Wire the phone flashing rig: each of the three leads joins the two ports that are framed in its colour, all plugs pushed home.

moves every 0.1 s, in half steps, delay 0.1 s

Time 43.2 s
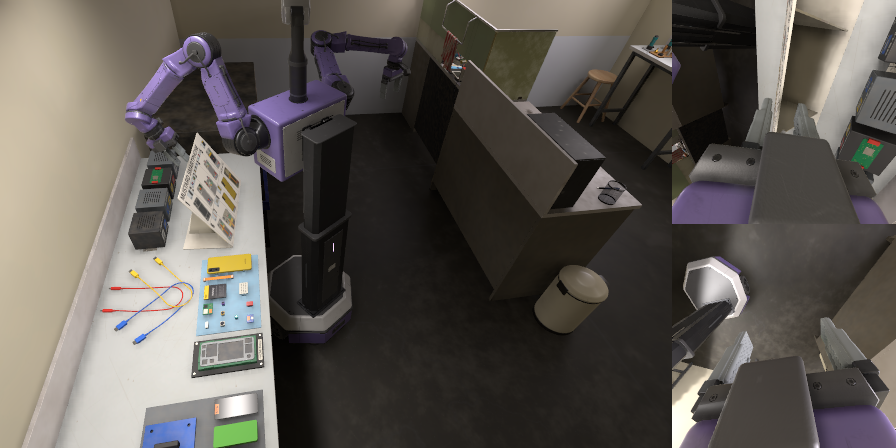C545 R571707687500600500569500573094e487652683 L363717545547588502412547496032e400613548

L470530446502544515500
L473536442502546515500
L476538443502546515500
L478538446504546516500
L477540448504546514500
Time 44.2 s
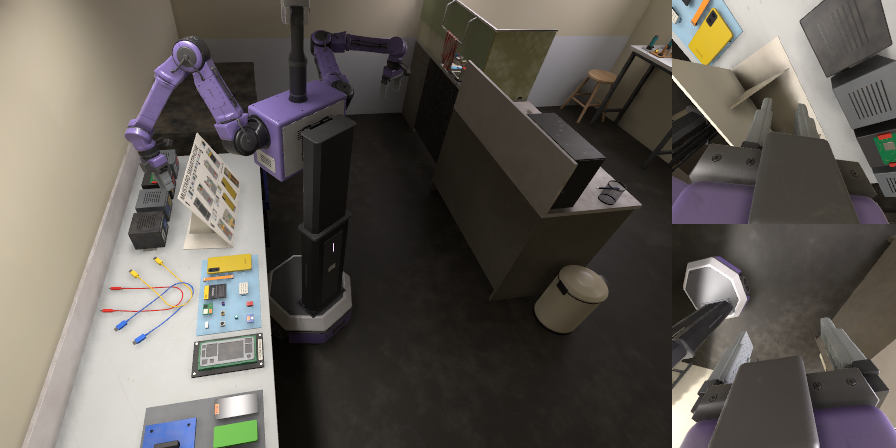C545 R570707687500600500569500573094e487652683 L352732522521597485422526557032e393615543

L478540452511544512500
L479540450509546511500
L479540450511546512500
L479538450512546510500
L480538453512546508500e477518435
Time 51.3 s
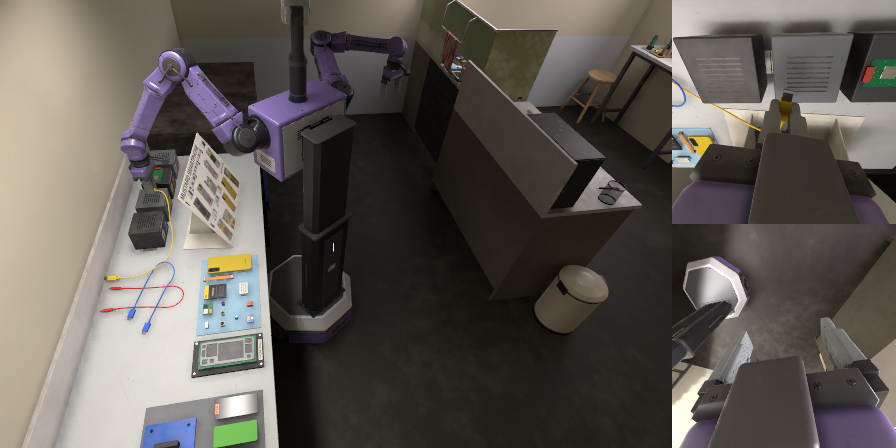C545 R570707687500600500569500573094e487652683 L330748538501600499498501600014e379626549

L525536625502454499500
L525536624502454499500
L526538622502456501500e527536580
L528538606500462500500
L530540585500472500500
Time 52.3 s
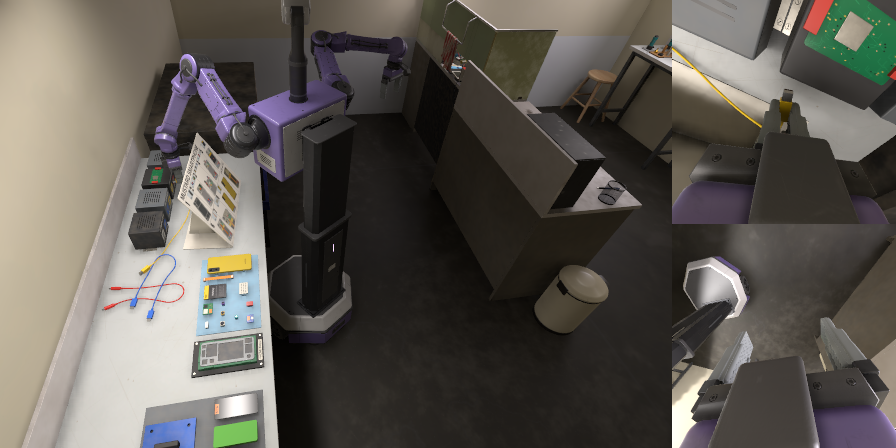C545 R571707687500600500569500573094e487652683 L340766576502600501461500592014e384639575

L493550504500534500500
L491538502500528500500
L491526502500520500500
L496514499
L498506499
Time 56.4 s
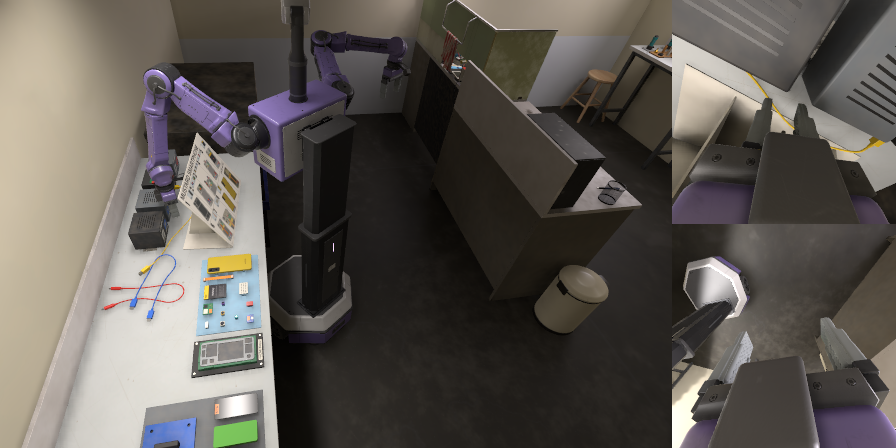C545 R570707687500600500569500573094e487652683 L347771528501600501449499586032e367635541

L532508372499472502500
L530508373498474499500
L526508378498476499500
L516506384498476499500e505514437
L496506395498476499500
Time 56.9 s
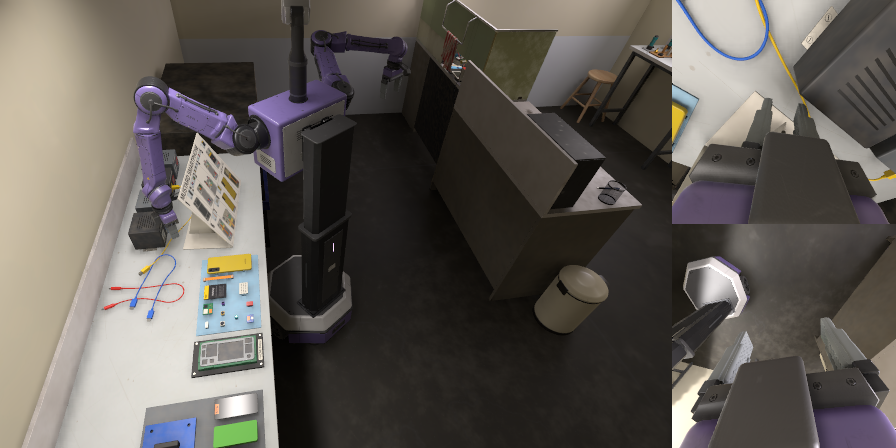C545 R570707687500600500569500573094e487652683 L353773501500600501433499575032e367636517

L473506403498476499500
L446506404498474499500
L430506401498474501500
L427508407499474502500
L434510417499476502500
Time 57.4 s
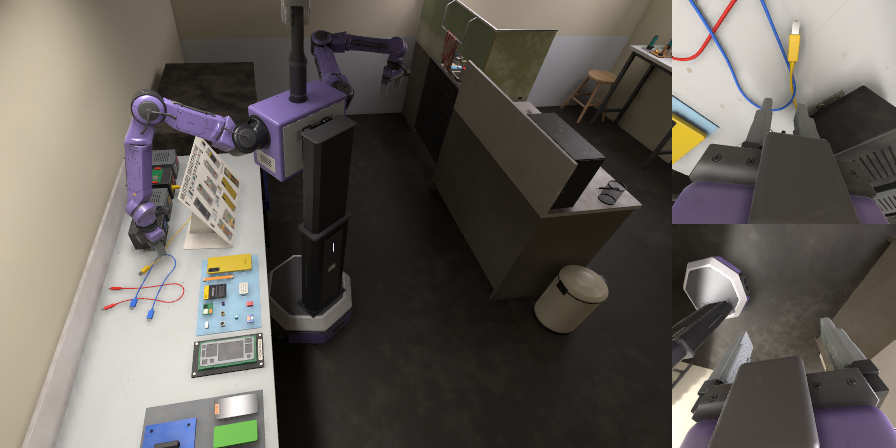C545 R570707687500600500569500573094e487652683 L345774479500600500420500561032e364642511

L451510436500482500500
L468508458498488499500
L483506479
hold
hold
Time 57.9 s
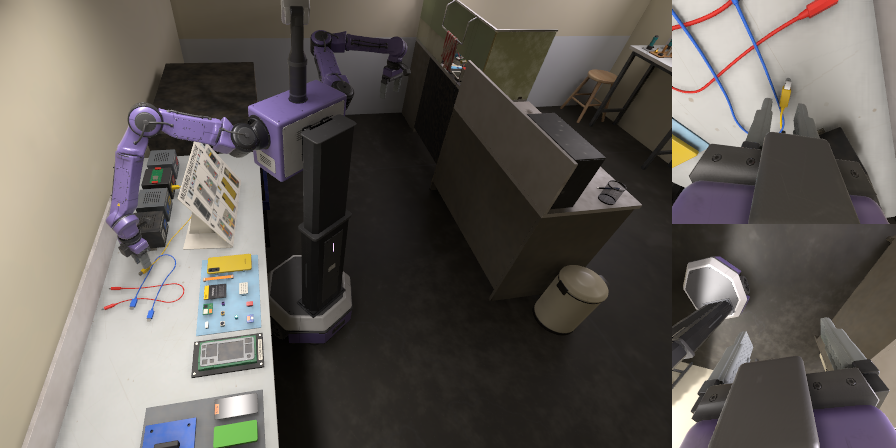C545 R570707687500600500569500573094e487652683 L336776468500600500414500552032e361651508

hold
hold
L498506501
L495514503
L493530504
L493540504
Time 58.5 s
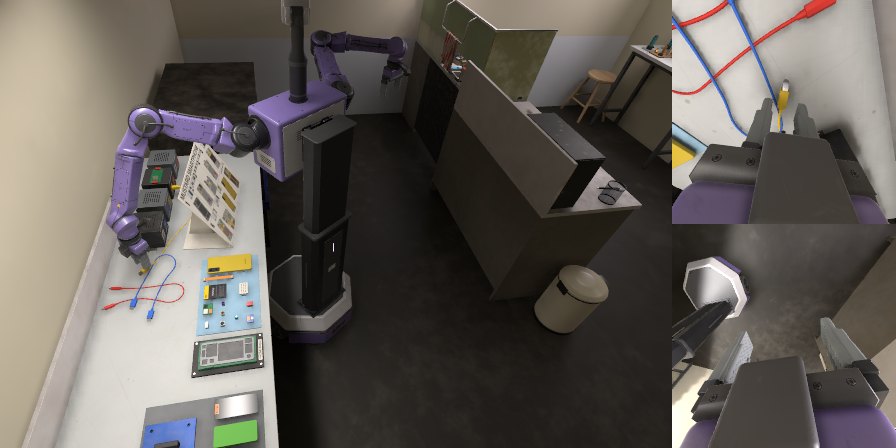C545 R570707687500600500569500573094e487652683 L336777469500600500414500552032e361652508

L495538505502500501500
L498530501
hold
hold
hold
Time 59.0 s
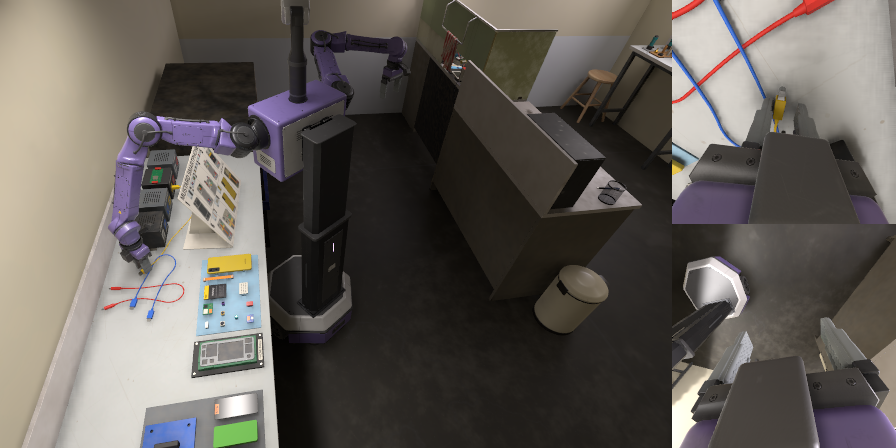C545 R570707687500600500569500573094e487652683 L335784469500600500414500552032e359657505

hold
L500500500
hold
L495498503
L493494504
L490492507
L487490509
L487492509
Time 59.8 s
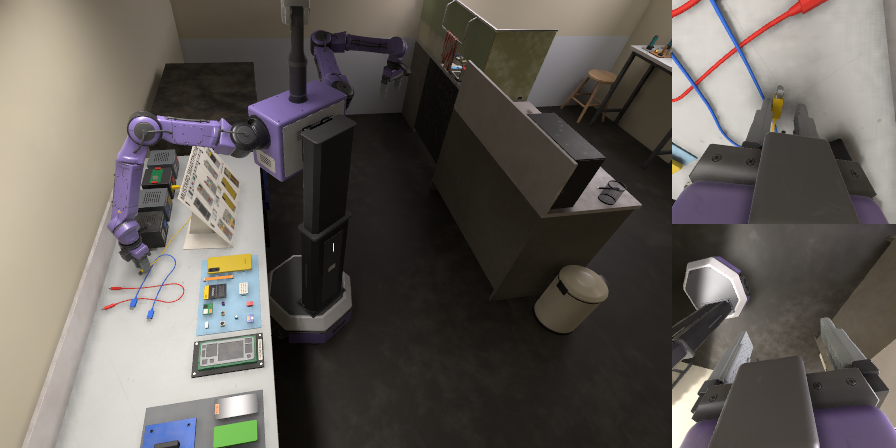C545 R570707687500600500569500573094e487652683 L334783470500600500414500552032e359657506

L490492507
L495500503
L502508499
L507516496
L508516494
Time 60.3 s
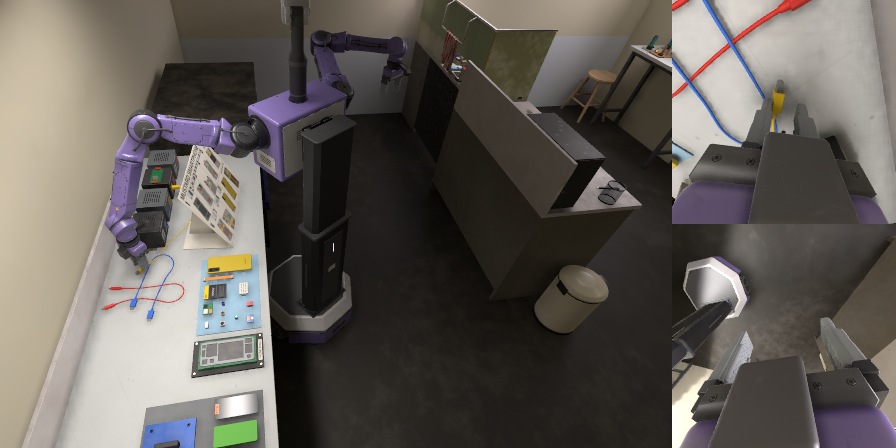C545 R570707687500600500569500573094e487652683 L332783471500600500414500551032e359657507

L505512495
hold
hold
hold
hold
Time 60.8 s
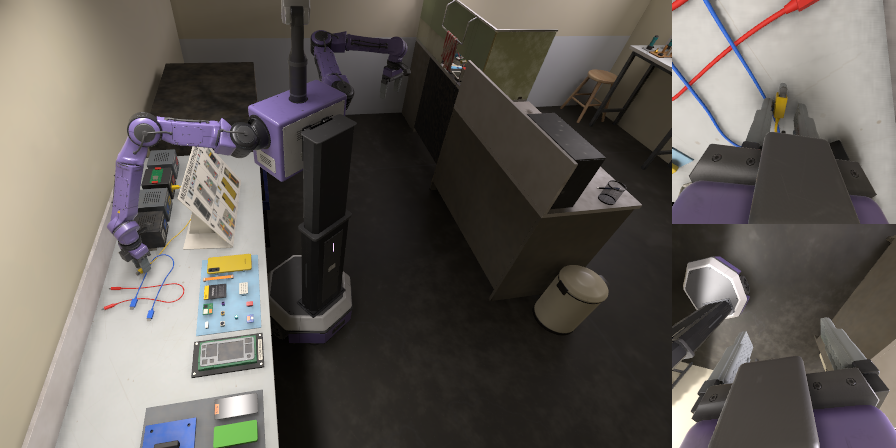C545 R571707687500600500569500573094e487652683 L333785470500600500414500552032e359658506

L501498496
L502496492
L503494490
L503492490
L502494492
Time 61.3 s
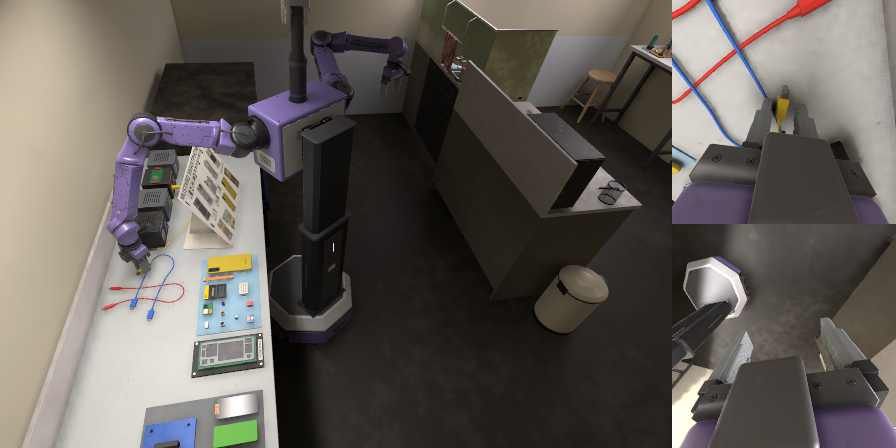C545 R570707687500600500569500573094e487652683 L334784469500600500414500552032e359658506

hold
hold
hold
L500500500500500500477
hold
hold
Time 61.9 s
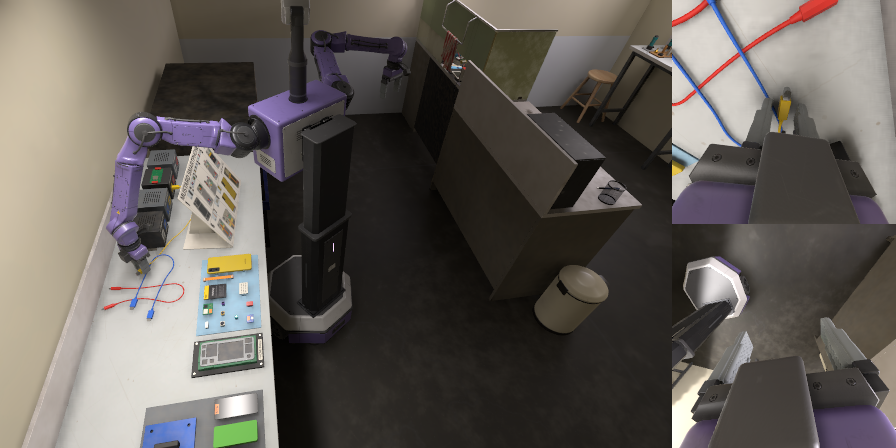C545 R570707687500600500569500573094e487652683 L334784468500600500414500552020e359658505

hold
L502496501501500504500
L504492501504498507500
L506486502506496516500
L508482500510494524500
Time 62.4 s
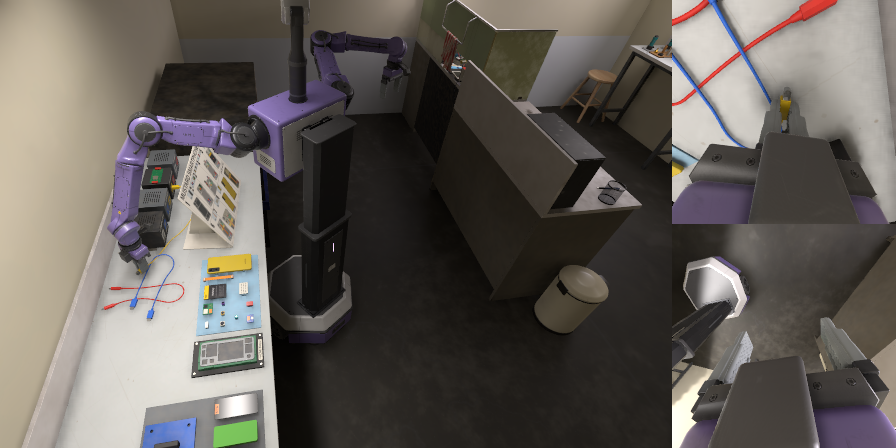C545 R570707687500600500569500573094e487652683 L334783468497600501414497551012e360657504

L512488501514492531500e548468433
L516496502517492534500e555480422
L518502503519492536500e555492422
L517504505518492538500e549504431
L517506505518492538500e533514451
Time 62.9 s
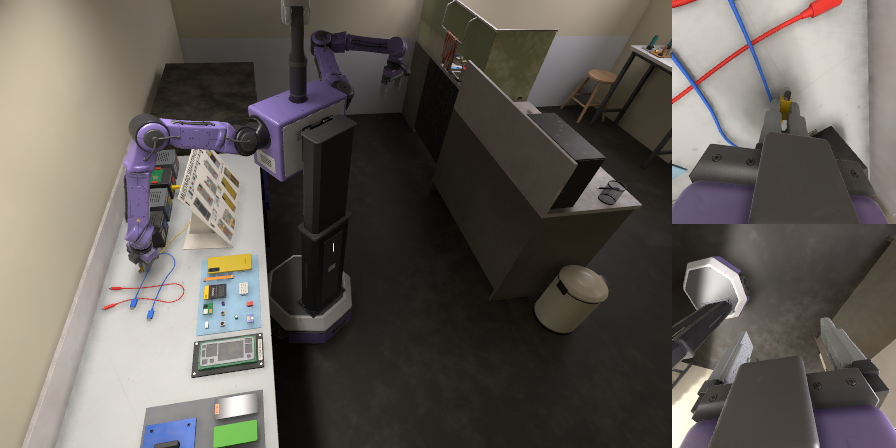C545 R570707687500600500569500573094e487652683 L337781469473596512415471544012e370651490

L516504502518492540500e515522469
L513500499518492540500e504532478
L513498499517492542500e502536480
L513498497518492540500e499544481
L517498499518492540500e500552479
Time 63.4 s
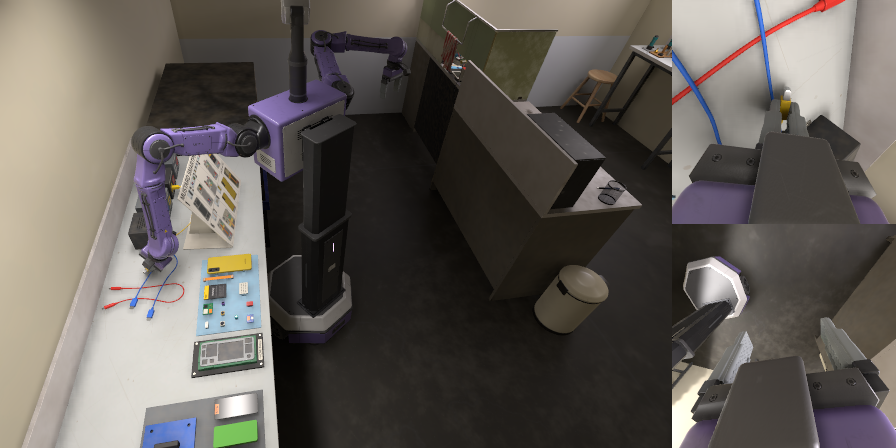C545 R570707687500600500569500573094e487652683 L340781469446581522426442533012e374656482

L517498499516492538500e499554481
L516498500516492538500e499558483
L512502501514494533500e500556485
L511506499511494526500e499552489
L508510500508496517500
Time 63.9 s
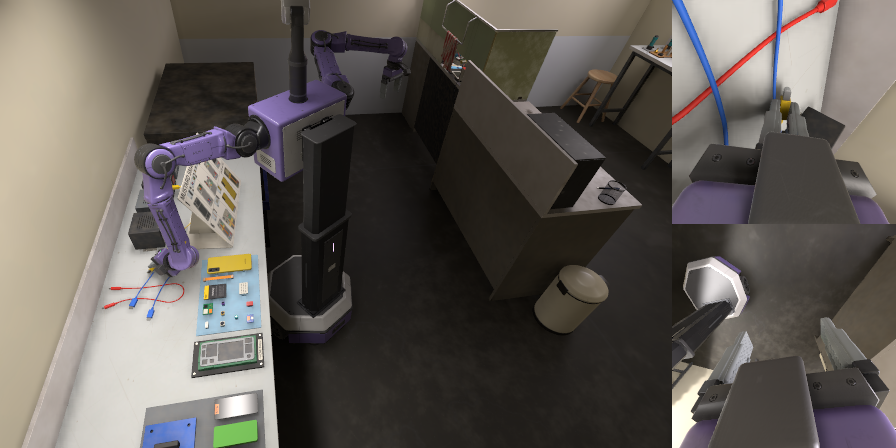C545 R570707687500600500569500573094e487652683 L343781469425561527443421522012e374667479

L506510500505498512500
L504508501
L503506503501500502500
hold
hold
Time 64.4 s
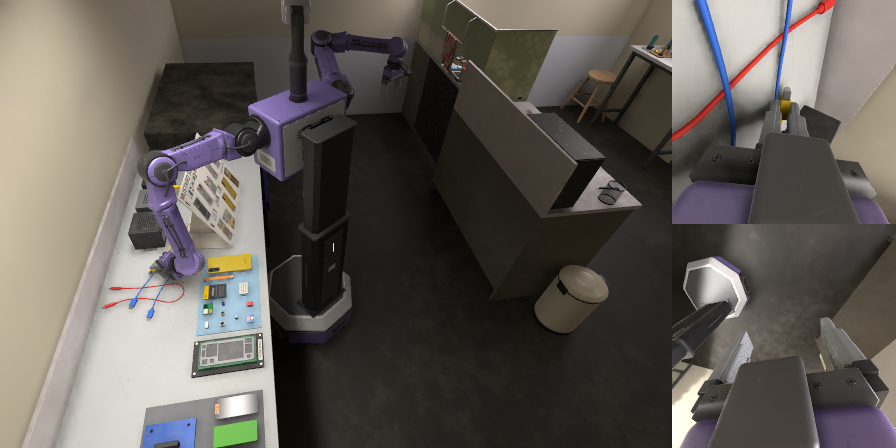C545 R571707687500600500569500573094e487652683 L344782469420554527450416518012e374673477

hold
L504498499501496498500
L505490495500492500500
L511488491500486500500e491490510
L514488487500480500500e491494510
L521494483499472498500e491494510
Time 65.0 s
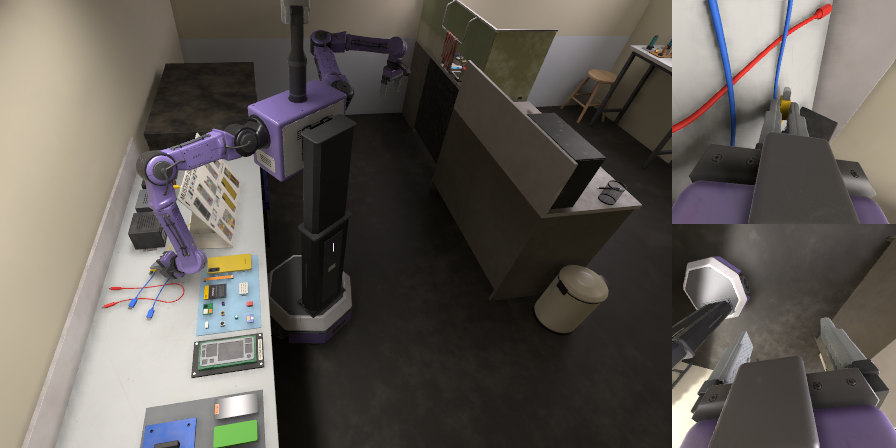C545 R570707687500600500569500573094e487652683 L345781468419554523449416515012e374672478

L524500482501466496500e494498507
L524504482501466496500e494500507
L521508483501470496500e495504505
L516512488499478498500e498510501
L511514491500486500500e498510499
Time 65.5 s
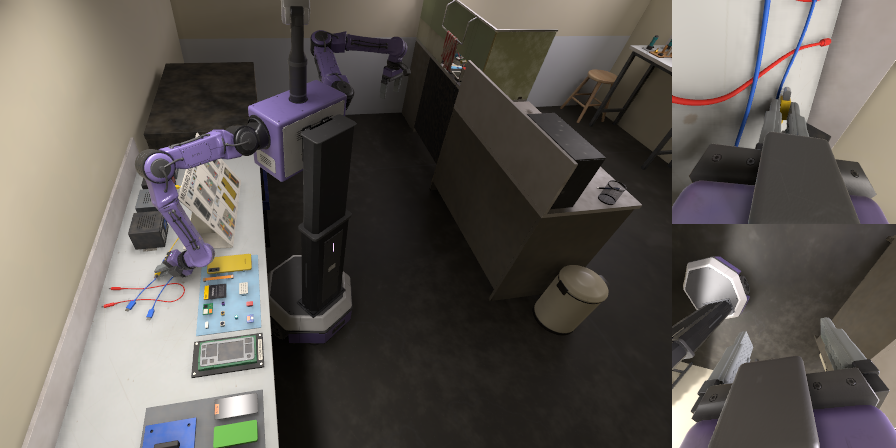C545 R570707687500600500569500573094e487652683 L350781464417556504444417503012e372672479

L505514495500492500500
L503508497
hold
hold
hold
L502504499501500498510
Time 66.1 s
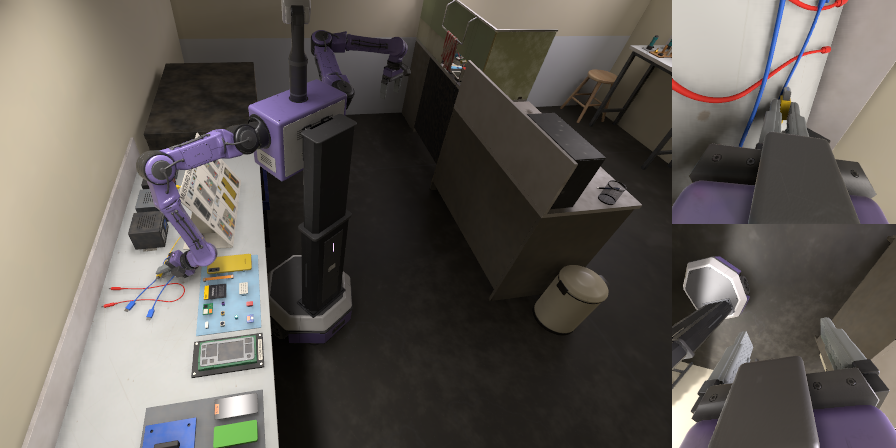C545 R571708687500600500569500573094e487652683 L351782464416554500446416500012e372674479

L502500501500500500505
L515500500
L521496500
L523488500500500494500
L518488501499500487500
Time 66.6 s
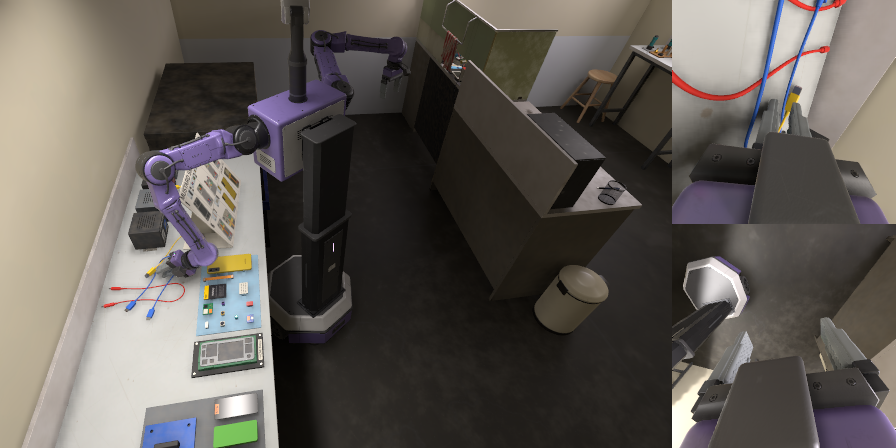C545 R570707687500600500569500573094e487652683 L352782463416554500446416500017e372674479

L510490501500500479500
L500496500500500469500
L494500500500500463500
L494502500500500456500
L494502500500500454500
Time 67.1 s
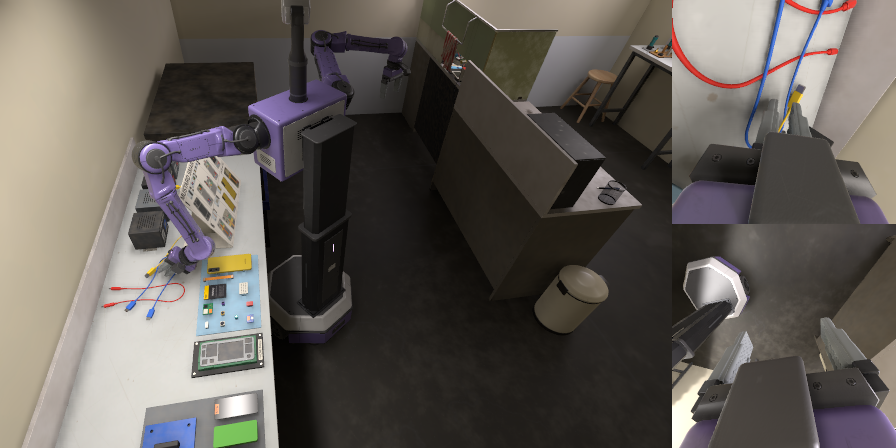C545 R570707687500600500569500573094e487652683 L354780463426567500433426500017e369666484

L496500501501502452500
L496500501499502452500
L496498499499500452500
L496498499499500452500
L496496499500500454500
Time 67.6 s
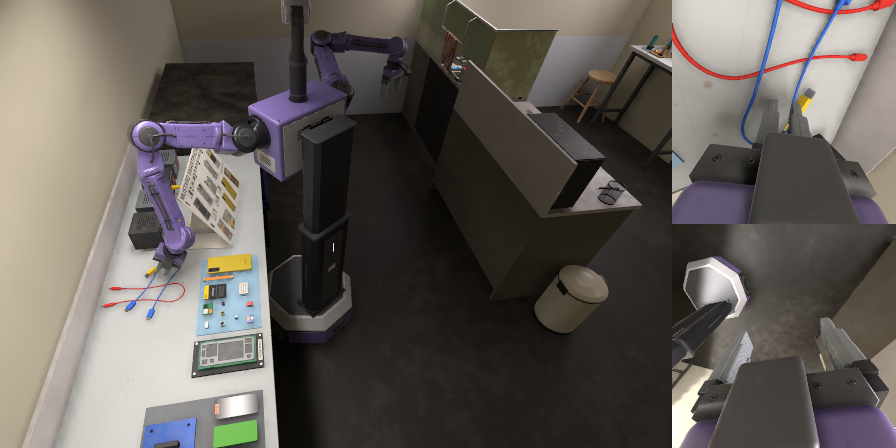C545 R571707687500600500569500573094e487652683 L353780464453588500412453500017e364656496

L496496499498500454500
L499496498498500454500
L497494497497500458500
L499494498498500462500
L500496500500500471500
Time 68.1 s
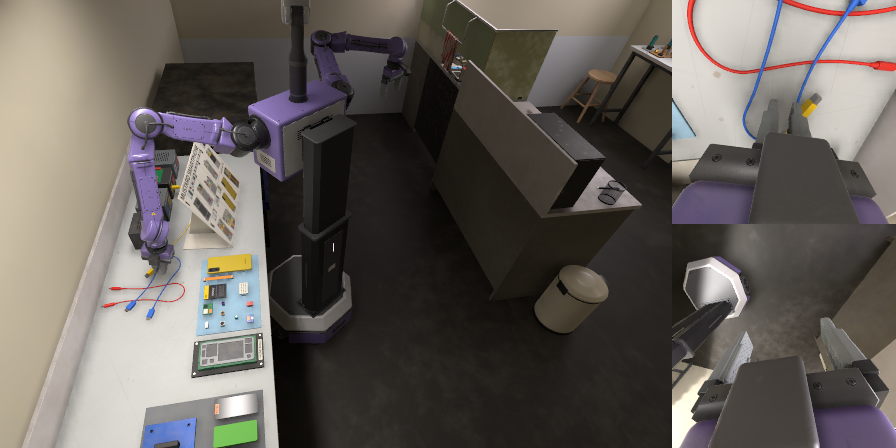C545 R570707687500600500569500573094e487652683 L352779463485599500401485500017e361653507

L502498501500500479500
L502500501501500488500
hold
hold
hold
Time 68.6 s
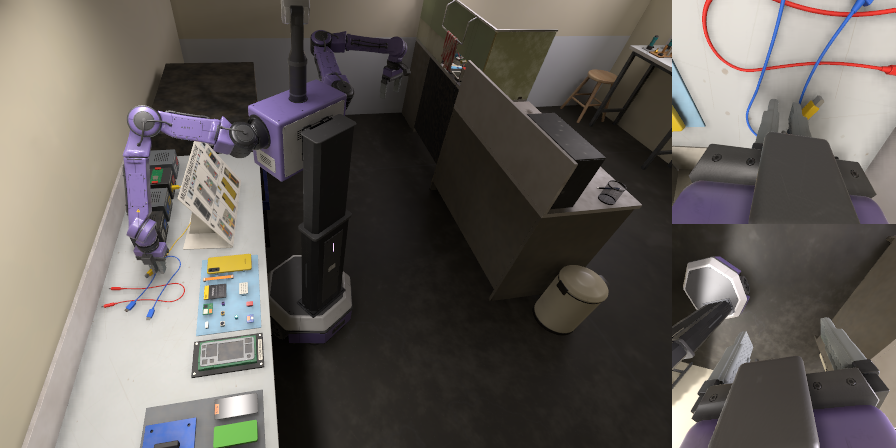C545 R570707687500600500569500573094e487652683 L352779463500600500400500501017e357656513

hold
L498500501498502499513
L494500500499506498500
L489500503498514493500
L482500505499522489500
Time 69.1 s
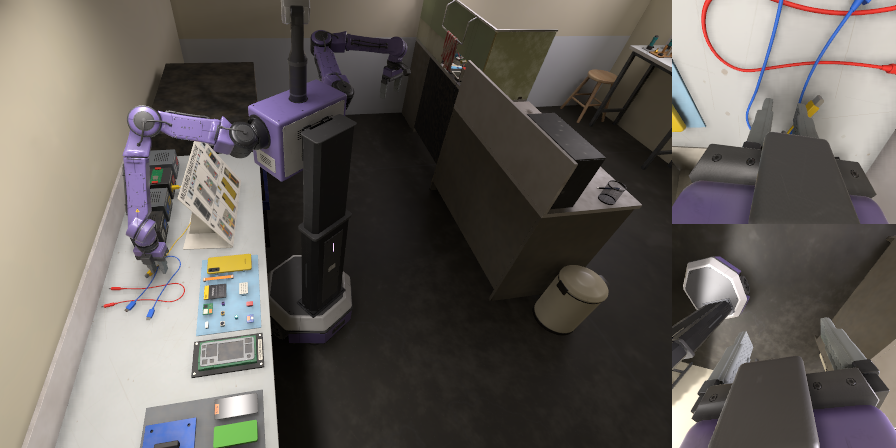C545 R570707687500600500569500573094e487652683 L352779463501600499400501503030e357656513

L475500507497528487500
L471498508496534484500
L468498510496536484500
L468498510497536482500
L471500508496534484500
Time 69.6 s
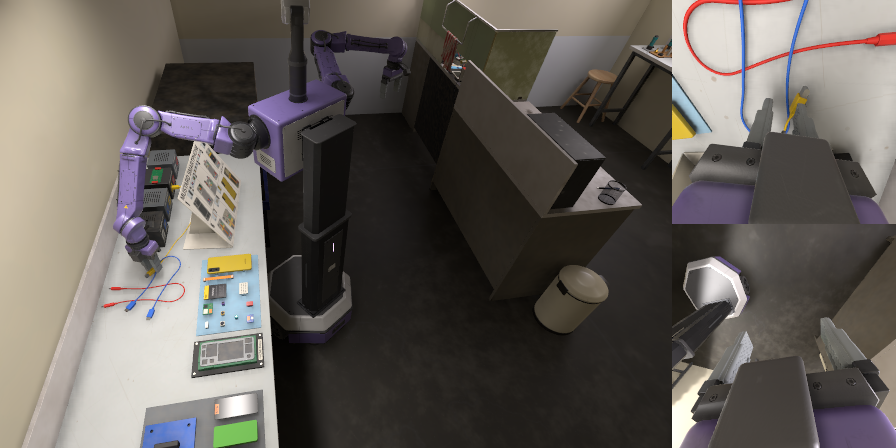C545 R570707687500600500569500573094e487652683 L346779465511599496404512525030e355660520

L476502506496528486500
L485510502496522491500
L492520500500514494500
L498526499
L501524498
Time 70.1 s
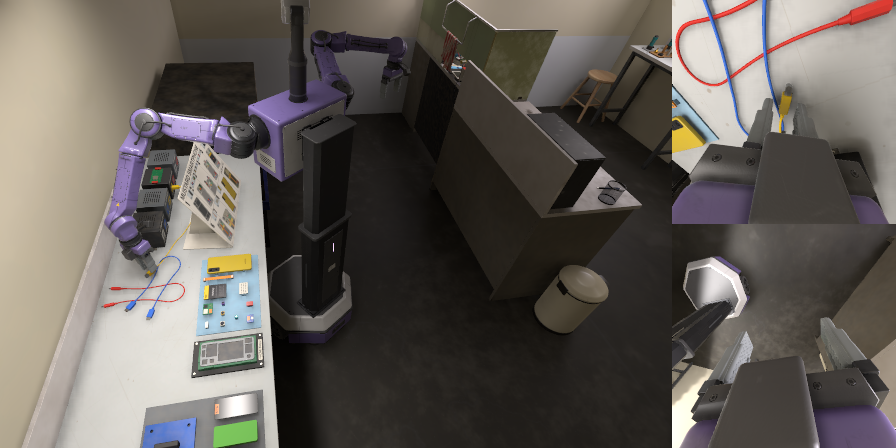C545 R570707687500600500569500573094e487652683 L342781466518598491411520541030e353665524

L502516499
hold
hold
hold
L500500500
L500500500500500500479
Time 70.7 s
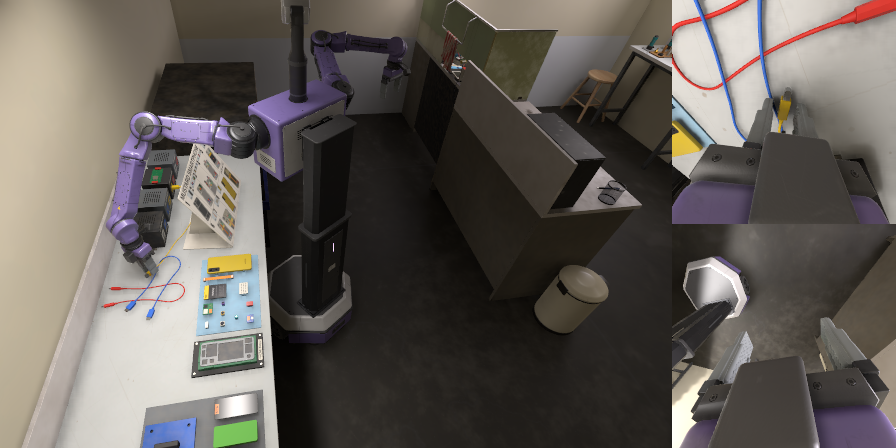C545 R570707687500600500569500573094e487652683 L342783466518598491411520542030e353667523

hold
hold
hold
L500498500
L502488501499498498497
L506474500500494494497
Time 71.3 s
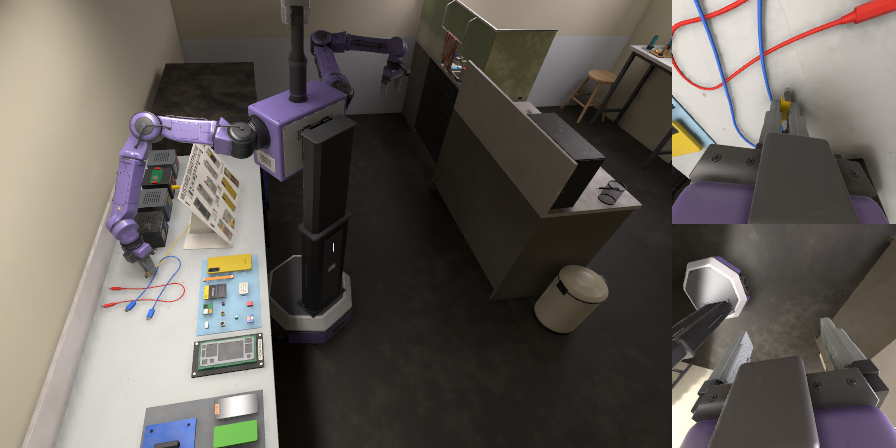C545 R570707687500600500569500573094e487652683 L342783466518598491411520542012e353667523

L513452499499486487505
L517434499499480481500
L523436500499474475500
L527452501500470469500
L527474501501466467500
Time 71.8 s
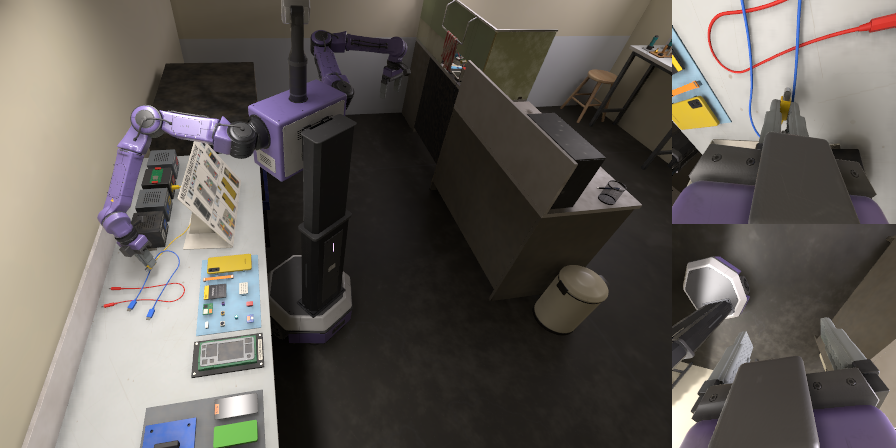C545 R571707687500600500569500573094e487652683 L345772466531595494410531530012e353664527

L527490501499466466500
L527500501499466466500
L529502502499466466500
L528502504500466469500
L526502505500466469500
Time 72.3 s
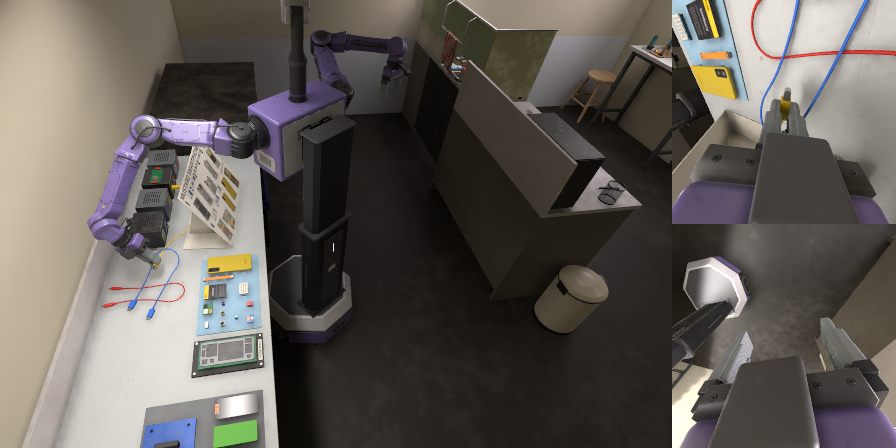C545 R570707687500600500569500573094e487652683 L351770466554584505416553507012e353670522

L526504503500466469500
Re498500499 L524510505499466468500e507548452
L524520505499466468500
L523530507500468469500
L522536504500470471500
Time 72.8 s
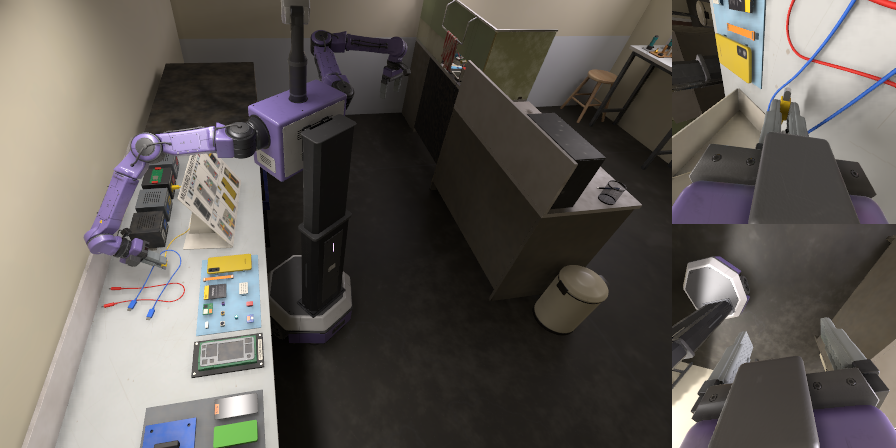C545 R570707687500600500569500573094e487652683 L357773468569569520432572487012e354680512

L518536503501472475500
L515528500499478481500
L508518500499486487500
L504508501
hold
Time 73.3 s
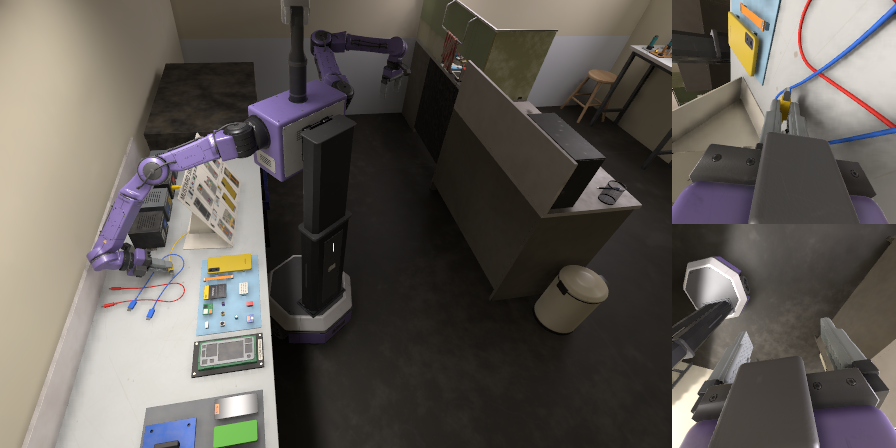C545 R570707687500600500569500573094e487652683 L360779468575558532447582477012e359692500

L500500500500498500500
L500500500
hold
hold
L499504502500502500500
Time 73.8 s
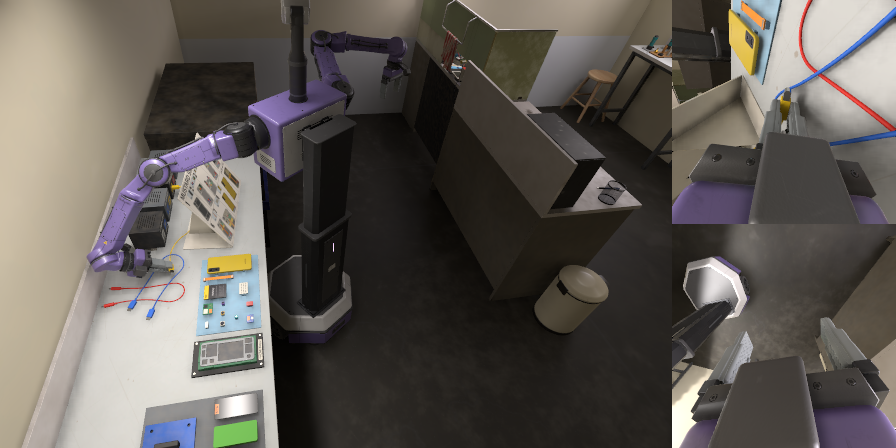C545 R570707687500600500569500573094e487652683 L360779468575557533447582477012e360694499

L497510503499506502500
L492514506499508504500
L490518506497508503500
L492518506497508503500
L492516506499508504500
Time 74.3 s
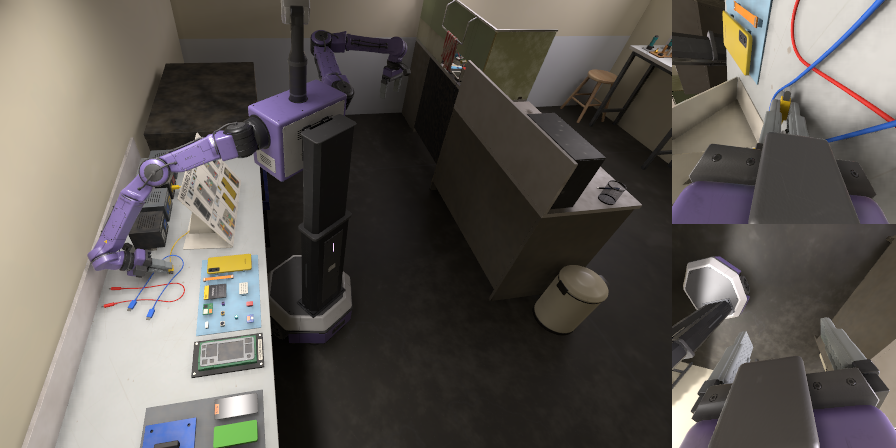C545 R570707687500600500569500573094e487652683 L359782469575559529445581478012e359695501

hold
hold
L497506503499500502500
hold
hold
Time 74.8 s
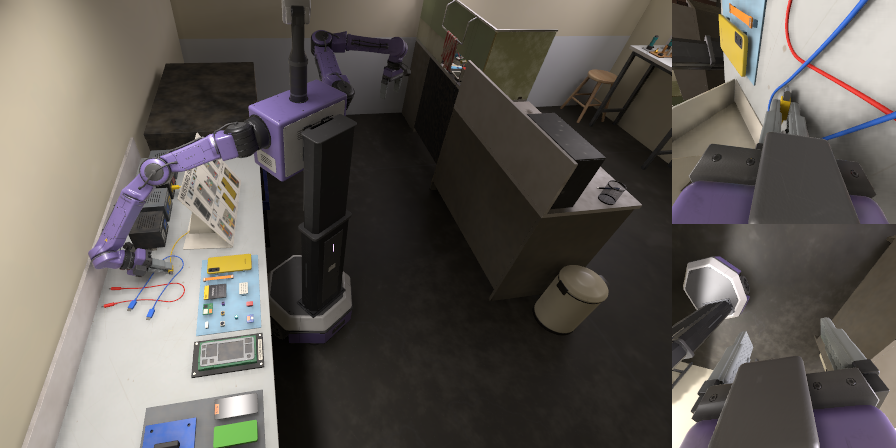C545 R571707687500600500569500573094e487652683 L359782469576560527444580480012e359695502

hold
L499504502499502504500
L500502500498504508500
L501500502495508517500
L501500502492510527500
L501502502491514533500
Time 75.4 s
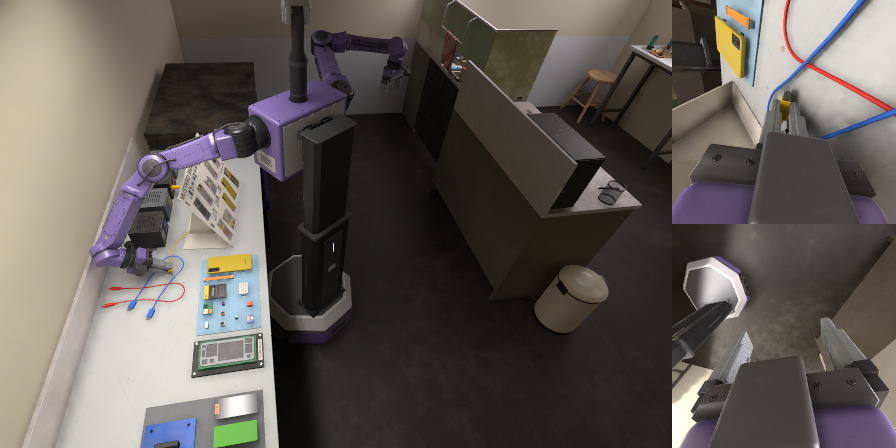C545 R571707687500600500569500573094e487652683 L359783469574563524440577480012e357692505

L502502499491514533500
L502502499492512527500
L501502498495508519500
L501502498
hold
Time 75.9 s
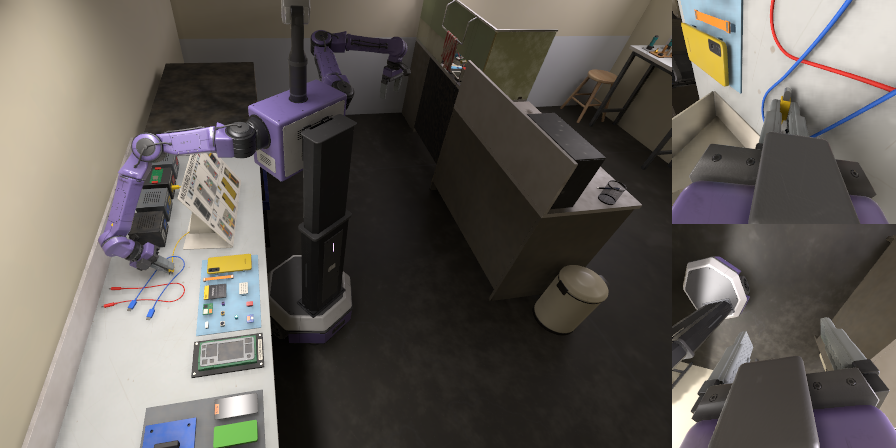C545 R571707687500600500569500573094e487652683 L359783470560579514423562482012e353680514

hold
hold
L500500500500500500510
L500500500500500500504
L490504497
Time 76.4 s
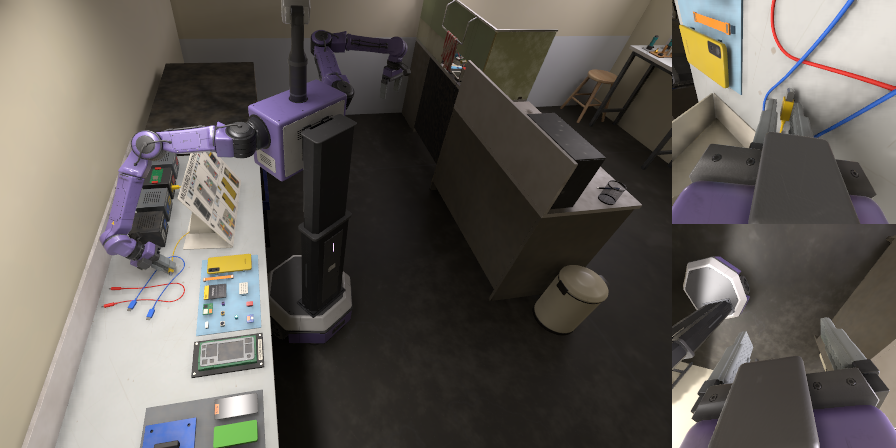C545 R571707687500600500569500573094e487652683 L359782470559580514422560482022e353679515

L487504496
L483502495
L478500496
L478498496
L481494495
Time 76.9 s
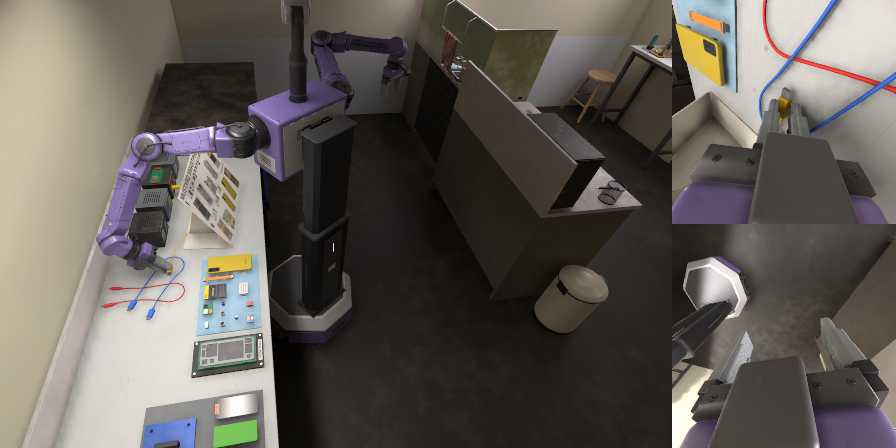C545 R571707687500600500569500573094e487652683 L356783469559580514422560482016e353680514

L487486496499500504500
L494480498498500508500
L499484502498502516500
L505490504495504524500e495462532
L506496502495504532500e497456532
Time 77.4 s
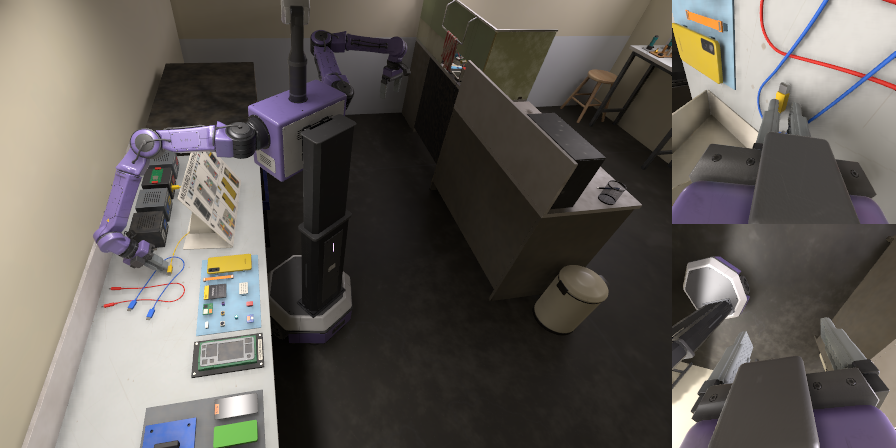C545 R570707687500600500569500573094e487652683 L354780468554583512419555482016e353677515

L506498502493504540500
L506498502492504542500
L508498502490504543500
L508496500490504543500
L508496502490504543500
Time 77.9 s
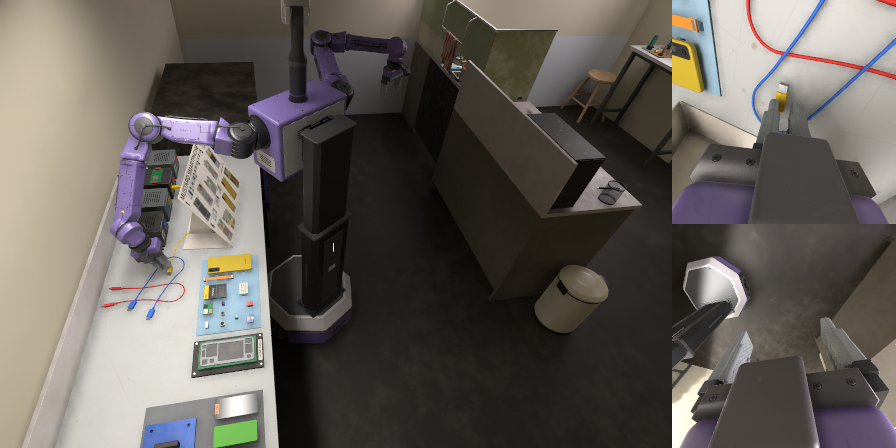C545 R570707687500600500569500573094e487652683 L355780469528596506406528482016e353666520

L506496500492504537500
L506496500493504533500
L504496499495504524500
L504498501498502516500
L502500501498502508500
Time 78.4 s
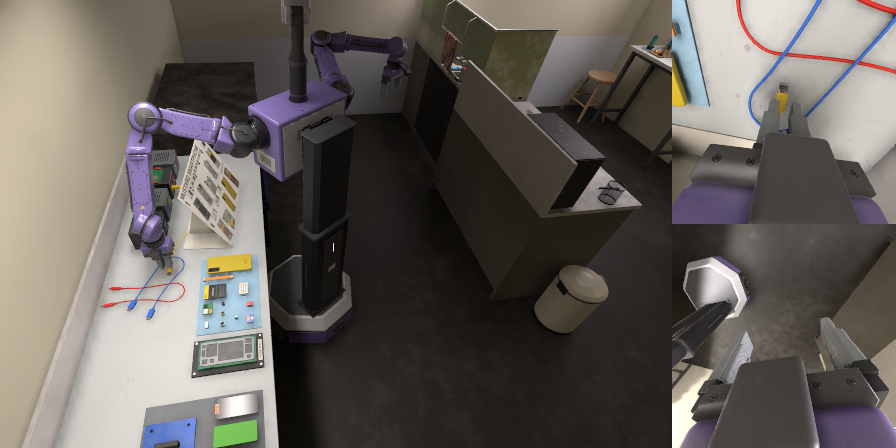C545 R570707687500600500569500573094e487652683 L357779469503600500401503484016e358654515

hold
hold
hold
hold
L496496491500502500516
L491492481500504500500
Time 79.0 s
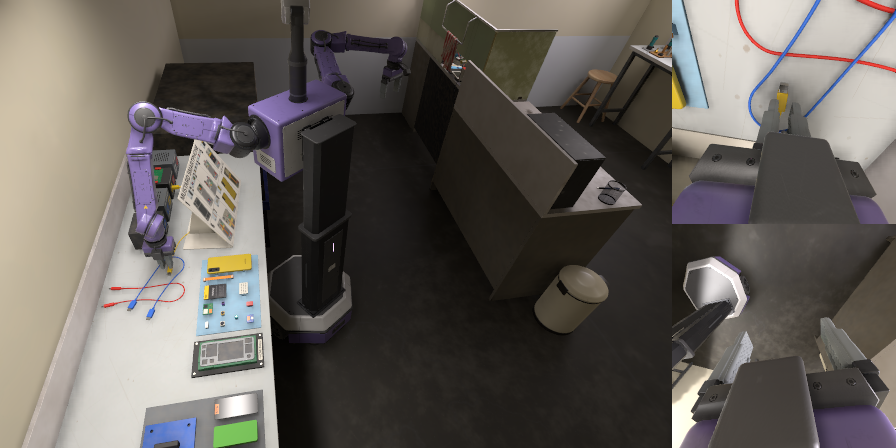C545 R570707687500600500569500573094e487652683 L357779469500600500401500485016e359653513

L480484459502510501500
L470478437504516501500
L458478413504522501500
L450484399504524501500e500540454
L446490389504526499500e504552441
